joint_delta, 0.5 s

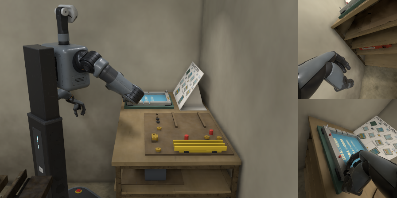R joints 31 47 -65 124 9 -86 86, 481 -83 923, 0 0 -100, 99 -13 0, 10, tips 17 26 107, 25 61 109, 6 45 65, -13 42 58. L joints 21 85 -101 125 -37 -50 124, 290 261 788, 1 0 -100, -100 0 -1, 30, tips 17 -24 124, 26 -70 125, 6 -70 125, -13 -41 66. Torso joints 736. Base. Camera -865 -1546 1597, 69 65 -31, 69 -72 1

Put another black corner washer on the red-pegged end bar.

R511504525531527465488507t500497501i501509500m500499509r500498507 L500500500500500500500501t500500500i500500500m500500500r500500499 B500500500
